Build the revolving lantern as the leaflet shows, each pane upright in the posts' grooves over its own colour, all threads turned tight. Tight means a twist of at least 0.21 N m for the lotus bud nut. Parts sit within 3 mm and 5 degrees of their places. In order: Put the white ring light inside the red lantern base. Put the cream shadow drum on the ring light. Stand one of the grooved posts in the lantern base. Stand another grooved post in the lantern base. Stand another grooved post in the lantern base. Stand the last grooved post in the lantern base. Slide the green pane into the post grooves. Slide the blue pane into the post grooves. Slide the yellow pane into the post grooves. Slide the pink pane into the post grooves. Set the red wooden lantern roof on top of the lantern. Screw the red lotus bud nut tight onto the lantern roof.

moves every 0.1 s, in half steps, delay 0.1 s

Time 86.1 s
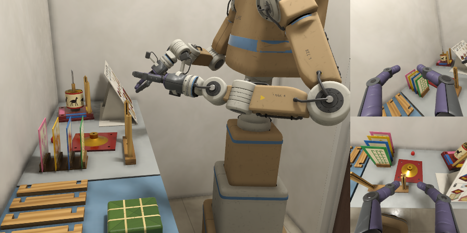C519 R461579572426566487481499598037t500472646i500527647e546554632 L477546481411492545542524587036t500526645i500474647e591550425

R491520493
R498510498
R500504500
hold
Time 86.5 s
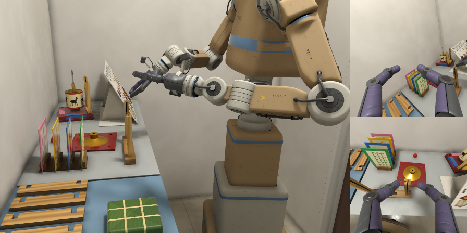C519 R457583569425565485480500598037t500472646i500527647e544554630 L477546481411492545542524587036t500526645i500474647e591549425

hold
hold
hold
R500510500t500501500i500499500
R494522499t500504499i500494499e494498499
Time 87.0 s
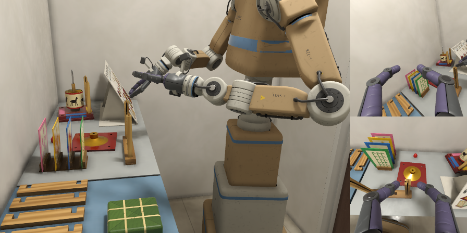C519 R457583569425565485480500598037t500472646i500527647e544554630 L477546481411492545542524587036t500526645i500474647e591549425

R490530497t500503500i500497500
R488536497t500504499i500494499
R488538497t500499500i500500501
R488536497t500500501i500501500
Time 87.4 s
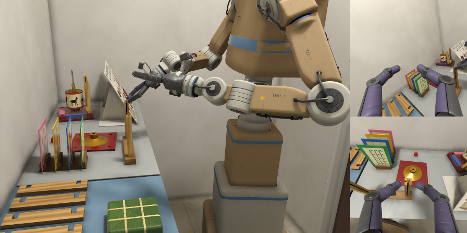C519 R455590568425565485480500598030t500476646i500522646e543554629 L477546481411492545542524587036t500526645i500474647e591550425

R492528497
R494518499498500500500t500501500i500501500
R498510500
hold
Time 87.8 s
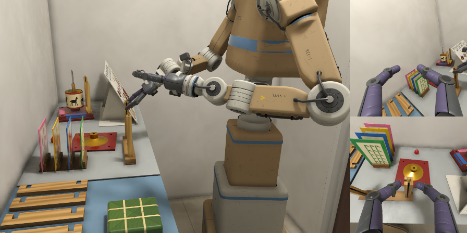C519 R452596567425565485480500598030t500476646i500523646e543555626 L477546481411492545542524587036t500526645i500474647e591550425

hold
hold
Rt500505500i500495500
hold
Rt500505500i500495500
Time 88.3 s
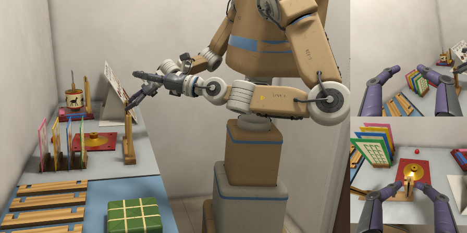C519 R452597567425565485480501598026t500479646i500521647e543555626 L477546481411492545542524587036t500526645i500474647e591550425

Rt500505500i500495500
Rt500505500i500495500
Rt500505500i500495500
Rt500505498i500492497
